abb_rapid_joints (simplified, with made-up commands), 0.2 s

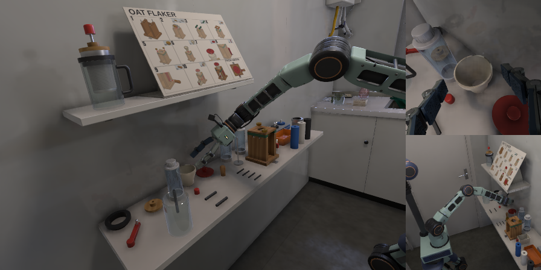R joints -28 62 -30 72 101 54 69, 746 314 110, 41 70 -59, 87 -50 0, 96. Torso joints 355. Base. Camera 136 790 480, 71 -62 -33, -68 -73 -11
MoveAbsJ [-27.9,61.8,-29.9,72.0,101.0,53.8,68.8], v10, fine, tool0;
g_MoveTo 96.0;
Set_torso [354.9];
Set_base [0.0,0.0,0.0];

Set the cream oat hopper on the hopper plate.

MoveAbsJ [-28.0,63.3,-29.4,70.0,101.1,52.9,69.6], v40, fine, tool0;
Set_base [0.1,0.2,0.0];
